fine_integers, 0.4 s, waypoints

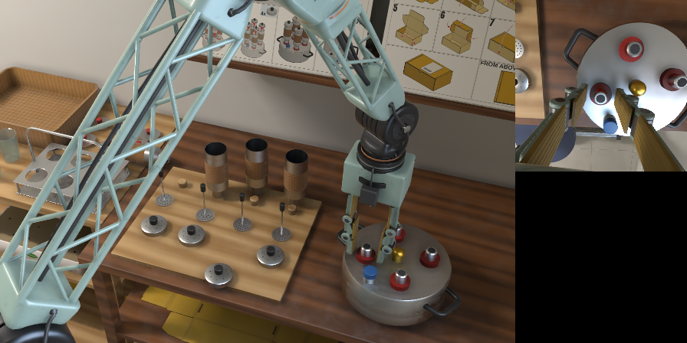R 589 -422 128, -1 0 -100, -9 -100 0, 53. Camera -392 -537 1145, 72 27 -64, 34 -94 0
58881,-42193,12841,31359,-1346,-92,5308

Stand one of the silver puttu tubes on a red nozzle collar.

60004,-40915,18150,31359,-1360,-106,5308
